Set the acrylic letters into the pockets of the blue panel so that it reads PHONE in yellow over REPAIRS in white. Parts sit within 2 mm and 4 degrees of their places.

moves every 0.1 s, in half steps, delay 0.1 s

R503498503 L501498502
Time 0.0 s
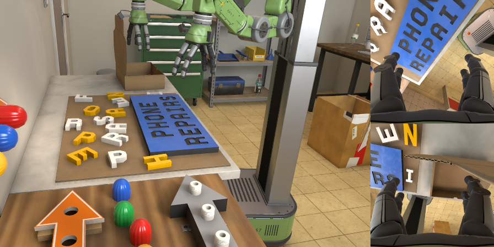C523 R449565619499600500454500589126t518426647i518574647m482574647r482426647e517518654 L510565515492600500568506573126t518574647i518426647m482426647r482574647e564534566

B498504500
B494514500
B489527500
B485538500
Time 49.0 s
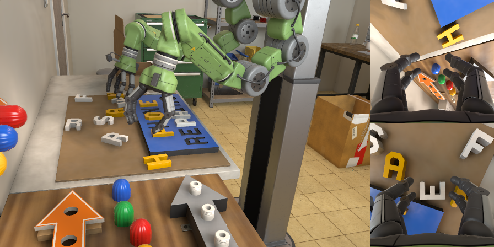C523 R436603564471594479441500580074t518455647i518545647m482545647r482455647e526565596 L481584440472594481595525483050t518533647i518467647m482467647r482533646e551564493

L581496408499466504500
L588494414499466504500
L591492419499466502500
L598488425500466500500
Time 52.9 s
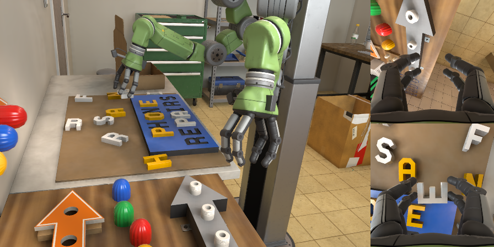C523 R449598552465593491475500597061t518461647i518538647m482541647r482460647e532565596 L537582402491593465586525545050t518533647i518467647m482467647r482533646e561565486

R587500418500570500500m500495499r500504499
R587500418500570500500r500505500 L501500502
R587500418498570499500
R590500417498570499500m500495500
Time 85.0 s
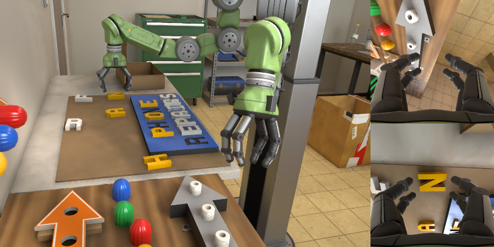C523 R429605586500600500594501533076t518454647i518546647m482547647r482454646e504562595 L536582402491593465586525545050t518533647i518467647m482467647r482533646e561567485

R502514501
R502530501
R502534501501500498500
R502526501t500503500i500497500m500497500r500503500
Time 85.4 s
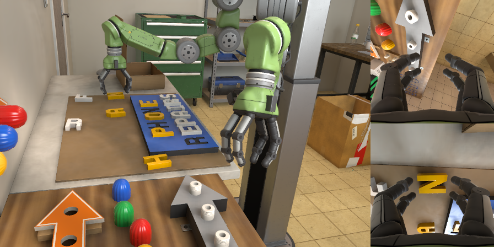C523 R430609586500600500594500533076t518454647i518546647m482547647r482454646e504565595 L537582402491593465586525545050t518533647i518467647m482467647r482533646e561567485

R502514501t500505500i500495500m500495500r500505500
Rm500495500r500505500
Rt500505500i500495500m500495500r500505500
Rt500504500i500494500m500493500r500507500
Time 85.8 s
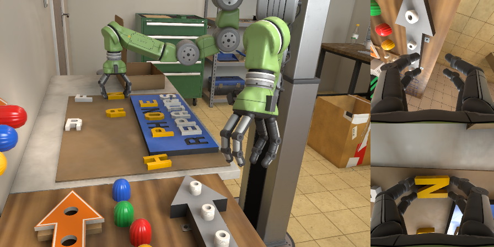C523 R430612586500600500594500533068t518458647i518542647m482542646r482458646e504566595 L536582402491593465586525545050t518533647i518467647m482467647r482533646e561567485

Rt500515498i500478497m500478497r500522497
R501494502t500524495i500465491m500465491r500535491
R501472502i500467492m500468492r500533492
R501448498t500517497i500475495m500476495r500525495
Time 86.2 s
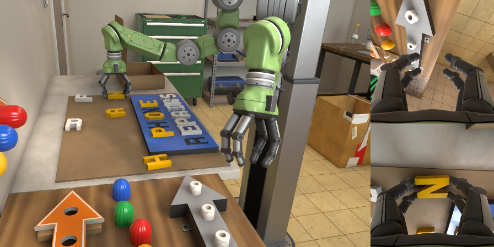C523 R430610586500600500594500533062t518461647i518539647m482539647r482461646e504564595 L536582402491593465586525545050t518533647i518467647m482467647r482533646e561567485

R499440483t500511498i500482497m500483497r500518497
R498448464500502500500t500508499i500488498m500488498r500513498
R499468435t500505499i500491499m500491499r500509499
R508488411500504500500i500492499m500492499r500508499
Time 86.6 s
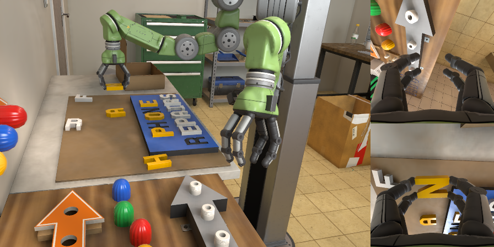C523 R429599578500600500595500532064t518460646i518540647m482540647r482461647e501559592 L537582403491593465586525545050t518533647i518467647m482467647r482533646e561567485

R534498401t500505499m500492499
R560498403500504500500t500507500i500489499m500490499r500511499e535500472
R576498405t500508499i500487498m500488498r500513498e548498478 Le499498502
R583498411498502501500t500509499m500487498r500514498
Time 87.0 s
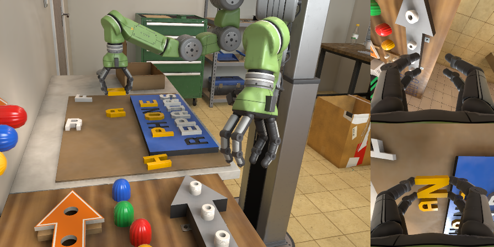C523 R440599557500600501595500530064t518460647i518540647m482540646r482460646e508559586 L536582402491593465586525545050t518533647i518467647m482467647r482533646e561566486

R593502420498504499500r500513498
R601502428t500508499i500488499m500489499
R606504448499502498500t500507499i500489499r500512499
R604510471499502498500m500490499r500511499
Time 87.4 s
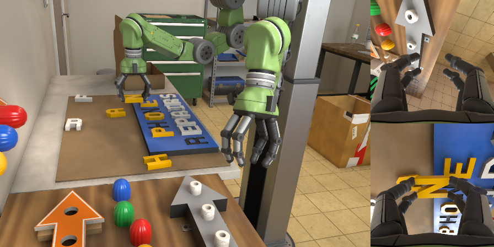C523 R461600541499600501596500528064t518460646i518540647m482540646r482460646e520562585 L536582402491593465586525545050t518533647i518467647m482467647r482533646e561566486

R578516488i500490499
R547518496
R521514500
Re510480509
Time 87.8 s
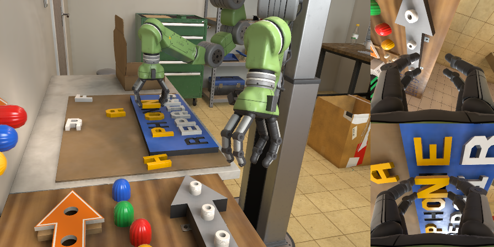C523 R472603539500600500596500527064t518460646i518540647m482540646r482460646e527565588 L537582402491593465586525545050t518533647i518467647m482467647r482533646e561566486

Re506478508
Re506476508
Re507482506
Re507482506
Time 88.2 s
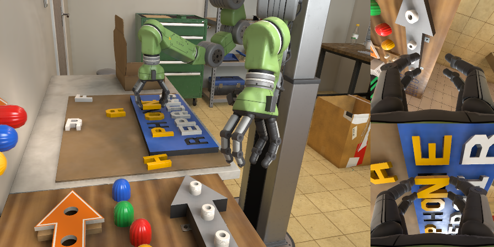C523 R472603539500600500596499527064t518460646i518540647m482540646r482460646e527565588 L537582402491593465586525545050t518533647i518467647m482467647r482533646e561566486

Re507482506
R501500502
R501508502500502500500
R501514502499504502500
R501514502e503508503
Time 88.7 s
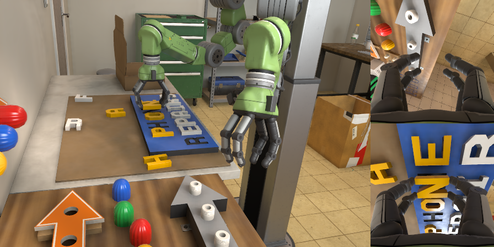C523 R472605540500600500597499526064t518460646i518540647m482540646r482460646e527566588 L536582402491593465586525545050t518533647i518467647m482467647r482533646e561566486

R501510502e505500504
R501508502e503500503
R501508502e501504502
Re502504501
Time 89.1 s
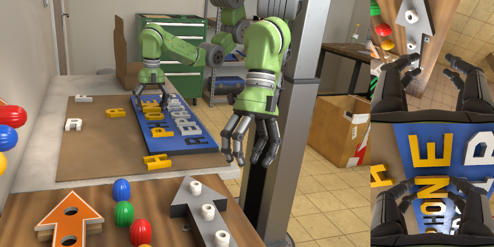C523 R472607540500600500597500526064t518460646i518540647m482540646r482460646e528566589 L537582402491593465586525545050t518533647i518467647m482467647r482533646e561566486

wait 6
Rt500503500i500495500m500495500r500506500
Rt500499500i500499500m500499500r500501500
Ri500501500m500501500r500499500
Rt500499500i500502500m500501500r500498500
Rt500498500i500502500m500502500r500498500
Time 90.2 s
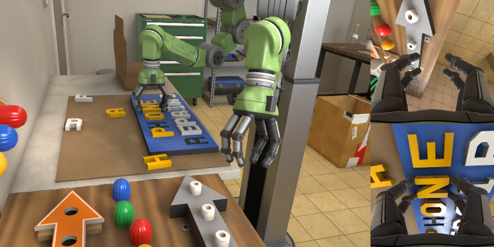C523 R472607540500600500597500526067t518459647i518541647m482541647r482459647e528566589 L536582402491593465586525545050t518533647i518467647m482467647r482533646e561566486

Rt500497500i500503500m500503500r500497500
Rt500494500i500506500m500506500r500494500
hold
hold
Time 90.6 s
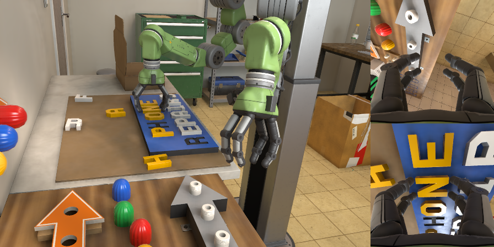C523 R472607540500600500597500525078t518453647i518546647m482546647r482454647e528566589 L536582402491593465586525545050t518533647i518467647m482467647r482533646e561566486

hold
hold
hold
R503484503
R503456503
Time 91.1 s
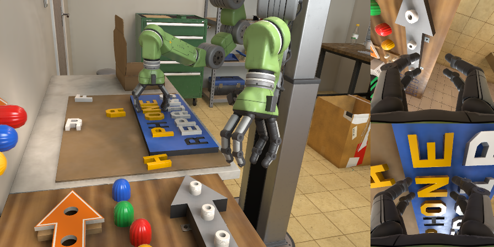C523 R472606540500600500597500526080t518452647i518548647m482548647r482453647e528566589 L536582402491593465586525545050t518533647i518467647m482467647r482533646e561566486

R492446500497494503500t500506500i500495500m500495500r500506500
R475460493494484507500t500512500i500489500m500489500r500511500e489470495 Le500502500
R451476482492470512500t500512500i500489500m500488500r500512500
R425484471488452522500t500503500i500495500m500494500r500506500
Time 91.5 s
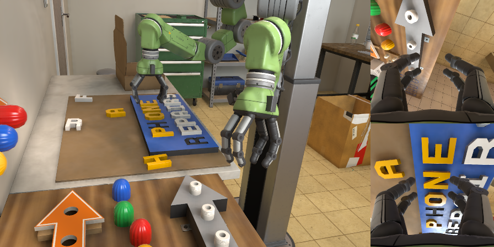C523 R467598537495600496593506537061t518463647i518539647m482539647r482462647e525560587 L537582402491593465586525545050t518533647i518467647m482467647r482533646e561566486

R408488464488442528500t500514497i500479496m500479496r500522496
R403488461494438529500t500501500i500498500m500498500r500502500
R404490459500438529500t500511498i500484497m500485497r500514497
R404490457504438530500t500495501i500507501m500507501r500492501
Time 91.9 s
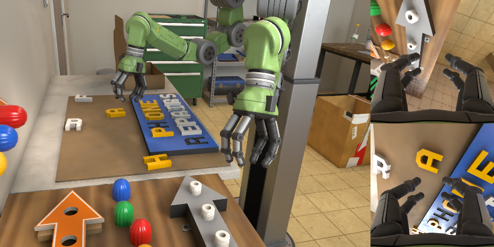C523 R446596528481597487566523572043t518470646i518528646m482528646r482473646e516561581 L536582402491593465586525545050t518533647i518467647m482467647r482533646e561566486

R404492457508440529500m500507501r500493501
R407494455513440528500
R405498453520440526500
R405502453525442523500
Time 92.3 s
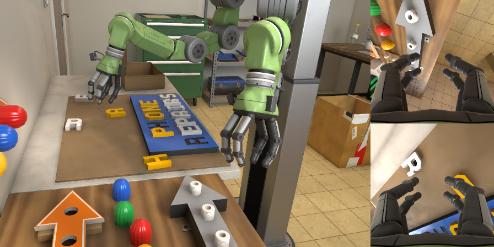C523 R425595518469594485523522595053t518466646i518534646m482534646r482466646e504556572 L537582402491593465586525545050t518533647i518467647m482467647r482533646e561566486

R413512455526446520500
R422526458526450518500
R441534467523462515500
R464532480516476509500
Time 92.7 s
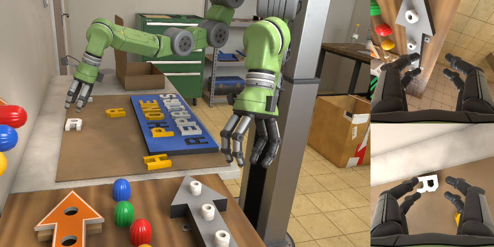C523 R408601509463592492486502599053t518466646i518534646m482535647r482466646e492549562 L536582402491593465586525545050t518533647i518467647m482467647r482533646e561567486

R484522491507488504500
R496508499501494502500
hold
R501498502499500502500
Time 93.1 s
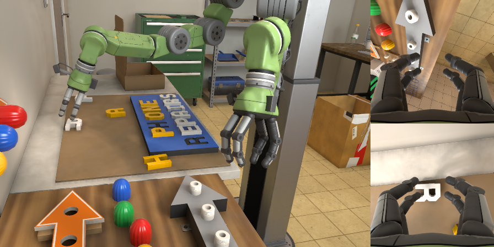C523 R406603508462592493481500598053t518466646i518534646m482535647r482466646e491548561 L537582402491593465586525545050t518533647i518467647m482467647r482533646e561566486

hold
hold
R499514502
R499528502
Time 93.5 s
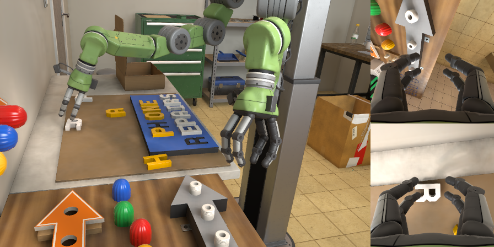C523 R406604508462592493482500598053t518466646i518534646m482535647r482466646e491548561 L537582402491593465586525545050t518533647i518467647m482467647r482533646e561566486

R501532502
R501526502t500502500i500497500m500497500r500503500
R503514503t500505500i500495500m500495500r500505500
Rm500495500
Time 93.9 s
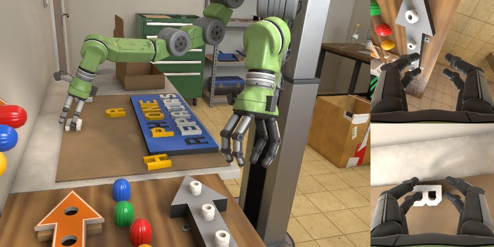C523 R406610508462592493482500598049t518468646i518532646m482532647r482468647e491550561 L536582402491593465586525545050t518533647i518467647m482467647r482533646e561566486

Rt500505500i500495500m500495500r500505500
R501498502i500495499m500495499r500505499
Rt500512497i500482495m500482495r500518495
Rt500520493i500471489m500470489r500530489
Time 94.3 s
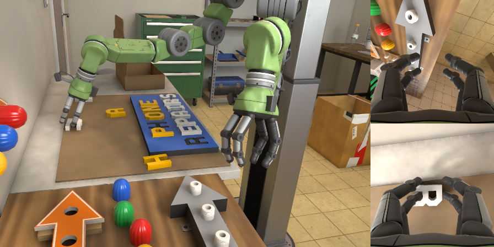C523 R406610508462592493482500598033t518475646i518524645m482528646r482472646e491550561 L537582402491593465586525545050t518533647i518467647m482467647r482533646e561566486

Ri500476491m500470489r500530489
R501494502t500491503i500514505m500499501r500501501
R501470502t500484506
R506448502500498500500
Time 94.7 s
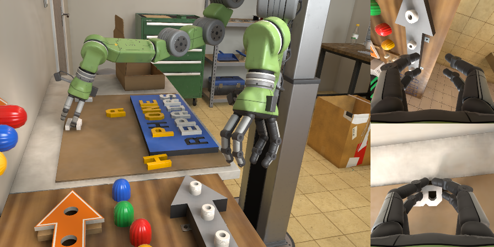C523 R406608508462592493482500598026t518478645i518519645m482529647r482471647e491549561 L536582402491593465586525545050t518533647i518467647m482467647r482533646e561566486

R520440495500490500500
R543450489500482500500
R574470479500468500500m500496499r500503499
R598490469500454500500r500504499
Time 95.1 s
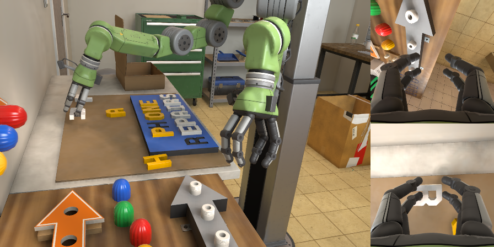C523 R415598505463592487468500595038t518473647i518527647m482529647r482471647e497550563 L536582402491593465586525545050t518533647i518467647m482467647r482533646e561566486

R612500465500448500500
R615500466500448500500m500496499
R618500464501446498500m500495499r500505499
R616502464501446498500
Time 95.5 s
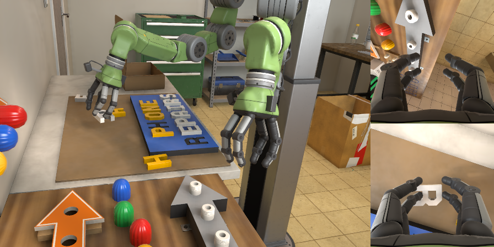C523 R439597497469592474435500576038t518473647i518527647m482528647r482471647e510557568 L537582402491593465586525545050t518533647i518467647m482467647r482533646e561566486

R616502464501446498500m500495499
R618500464501446498500r500506498
R617500466501446498500m500494499
R619500467501446498500r500506498
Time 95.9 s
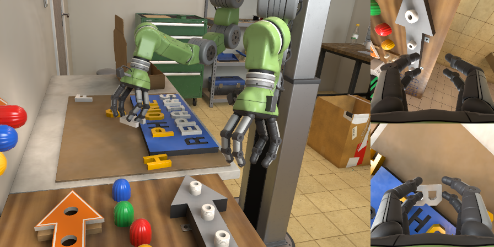C523 R464598489482592465411499545038t518473647i518527647m482529647r482472647e519559571 L537582402491593465586525545050t518533647i518467647m482467647r482533646e561566486

R619500467501446498500
R617500466499446498500m500493498r500506499
R617500468498446499500r500507499
R617502468500446500500
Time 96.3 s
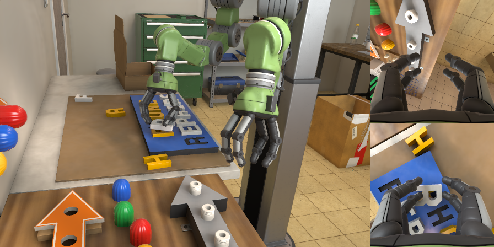C523 R489598482496592461400499507038t518473647i518527647m482528647r482471647e526560572 L537582402491593465586525545050t518533647i518467647m482467647r482533646e561566486

R607506472501450498500
R592508476499458498500m500493498
R564514485499472498500r500508498
R535518493501484498500m500492498
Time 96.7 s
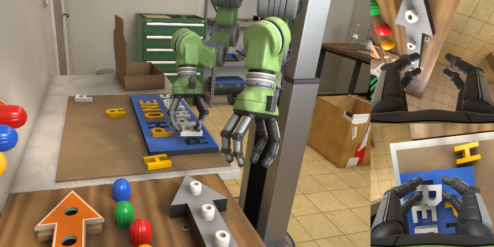C523 R509600476508592462403499477038t518473647i518527647m482528646r482471647e530560571 L537582402491593465586525545050t518533647i518467647m482467647r482533646e561566486

R517514499500492500500r500509498
Rm500492499
hold
Rr500510498
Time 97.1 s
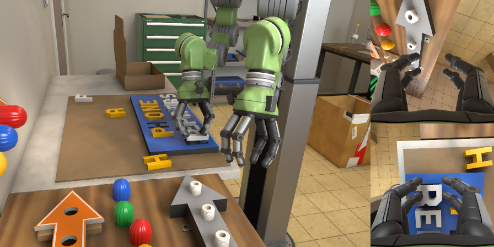C523 R511602476510592462403499474038t518473647i518527647m482528647r482472647e530561571 L536582402491593465586525545050t518533647i518467647m482467647r482533646e561566486

Rm500491498
R501506502495500496500
R501512504491500495500
R501512504m500490498r500510498
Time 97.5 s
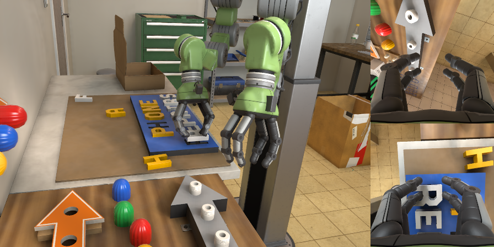C523 R511603476511591459403500474038t518473647i518527647m482528647r482472647e530562572 L537582402491593465586525545050t518533647i518467647m482467647r482533646e561566486

R501508502
R501510502
R501508502
Rm500489498
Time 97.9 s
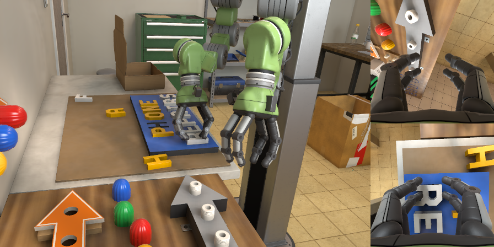C523 R511605476512590459403500474038t518473647i518527647m482528647r482472647e530563573 L537582402491593465586525545050t518533647i518467647m482467647r482533646e561566486

Rm500489497r500511498
hold
Rm500489497
hold
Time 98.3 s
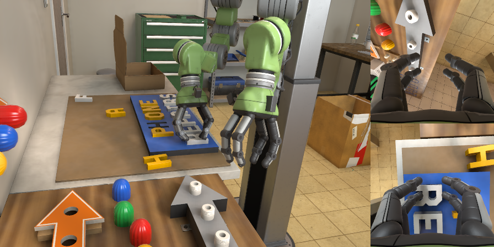C523 R511605476511590459403500474038t518473647i518527647m482528647r482472647e530563573 L537582402491593465586525545050t518533647i518467647m482467647r482533646e561566486

Rt500497500i500503500m500492498r500509498
Rt500491500i500508500m500498498r500503498
Rt500491500i500509500m500501498r500500498
Rm500502499r500498498
Rm500503500r500497499
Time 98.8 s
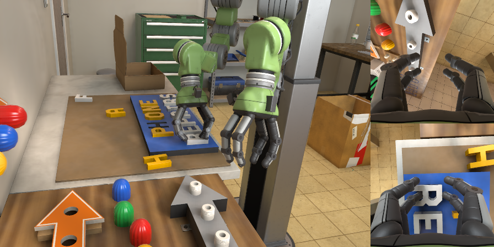C523 R511605476511590459403500474054t518465647i518534647m482529645r482471646e530563573 L537582402491593465586525545050t518533647i518467647m482467647r482533646e561566486

Rm500504500r500496500
Rm500506501r500495501
Rr500495501
hold
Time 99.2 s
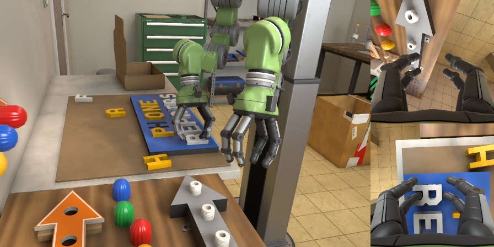C523 R511605476511590459403500474057t518464647i518536647m482534646r482466646e530563573 L537582402491593465586525545050t518533647i518467647m482467647r482533646e561566486

hold
R501494502m500501500
R501470502
R500448500t500497500i500503500m500503500r500497500
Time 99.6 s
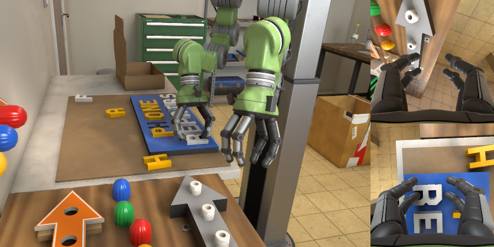C523 R511601476511590458403500474057t518464647i518536647m482536646r482464646e530563573 L537582402491593465586525545050t518533647i518467647m482467647r482533646e561566486

R489452487501504502500t500492500i500508500m500508500r500491500
R477472471502508507500t500488500i500512500m500512500r500487500
R458488449504514509500i500510500m500510500
R441494430504518509500
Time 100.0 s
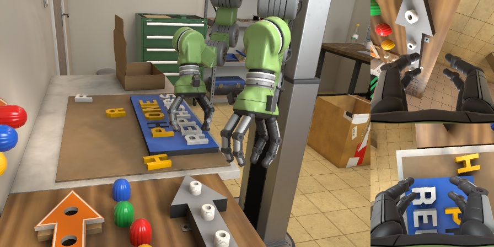C523 R506596470506591460402497479078t518453647i518547647m482547647r482453646e528558565 L537582402491593465586525545050t518533647i518467647m482467647r482533646e561566486

R431496421503520505500t500498500r500498500
R429500420502520501500
R435514428501518496500
R444528439498514493500e461460439 Le501502498
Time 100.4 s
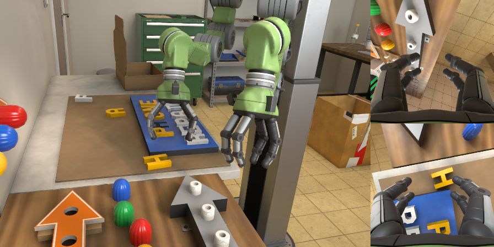C523 R491598452500593463400497493082t518451647i518549647m482549646r482451646e519550547 L536582402491593465586525545050t518533647i518467647m482467647r482533646e561566486

R459530460497508495500
R477524477497506497500
R492514492
hold
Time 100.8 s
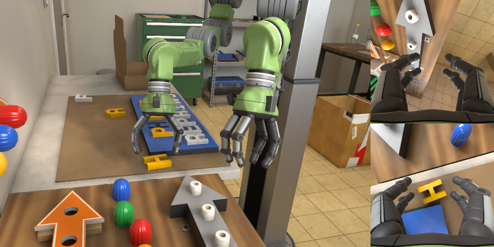C523 R485603446501592462400500498082t518451647i518549647m482549646r482451646e515546541 L536582402491593465586525545050t518533647i518467647m482467647r482533646e561567486

hold
hold
R501514502498498499500
R503530503498496499500
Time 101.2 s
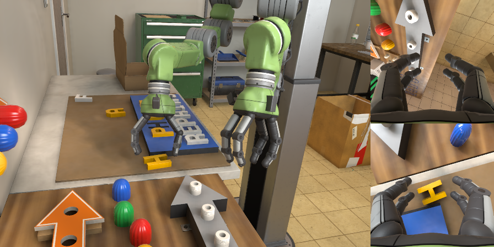C523 R485604446501592461400500497082t518451647i518549647m482549646r482451646e515546541 L537582402491593465586525545050t518533647i518467647m482467647r482533646e561567486

R503532503e500522500
R503524503t500504500i500498500m500497500r500503500e501526498 Le499496502
R501512502t500506500i500495500m500495500r500506500e501516498
Rm500495500e501502498
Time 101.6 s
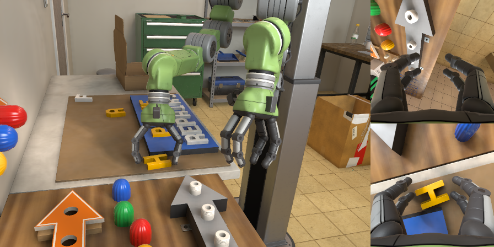C523 R485610446502592461400500496077t518454647i518547647m482546646r482453646e515551542 L536582402491593465586525545050t518533647i518467647m482467647r482533646e561566486

Ri500495500m500495500r500505500
Rt500502500i500496500
Rt500502500i500496500m500495500r500505500
Rt500509499i500487499m500485499r500515499
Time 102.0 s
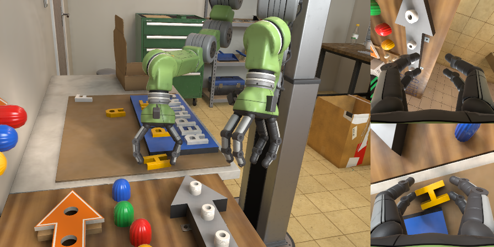C523 R485610446502592461400500496068t518458647i518542647m482543646r482456646e515551542 L537582402491593465586525545050t518533647i518467647m482467647r482533646e561566486

Rt500515498i500478496m500476496r500525496
R501494504t500499500i500503500m500499500r500501500
R501470502t500493501
R500446506r500501500
